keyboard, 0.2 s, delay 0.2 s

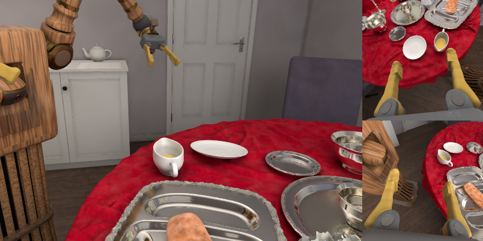R -338 79 496, 28 58 76, 86 20 -47, 100. L -58 132 1015, 46 61 -64, -79 -5 -61, 100. Camera 438, 1 33 94, 100 -3 0

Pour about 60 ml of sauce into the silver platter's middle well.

R> a20 s20 L> d4 f10 s25 k3 q7 j3
